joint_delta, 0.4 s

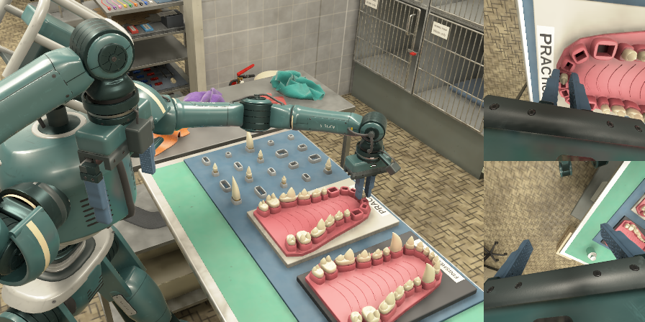R joints 164 38 -116 97 -33 109 -125, 299 -186 477, 0 0 -100, 0 100 0, 110. L joints 73 44 -63 45 -110 92 -53, 579 458 66, 0 0 -100, -78 -62 0, 17. Torso joints 395. Base. Camera 654 -656 910, -29 77 -57, 94 35 -1

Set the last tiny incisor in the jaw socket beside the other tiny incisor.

L509503501506501511505500 B500500500
